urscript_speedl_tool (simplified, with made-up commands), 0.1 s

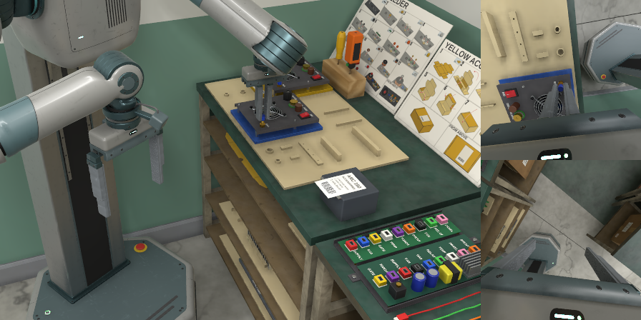R -207 728 939, 0 100 0, -64 0 -77, 128. L 80 938 1610, 0 100 0, -93 0 -37, 14. Base. Camera 1027, 1 57 82, 100 -1 0

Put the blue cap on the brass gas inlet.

right: speedl(in_tool([0.000, 0.000, 0.000, 0.00, 0.00, 0.00]), a=5)
right: rq_move(0)
left: speedl(in_tool([-0.002, -0.001, 0.023, 0.00, 0.00, 0.00]), a=5)
left: rq_move(254)
set_base([0.000, 0.000, 0.00])
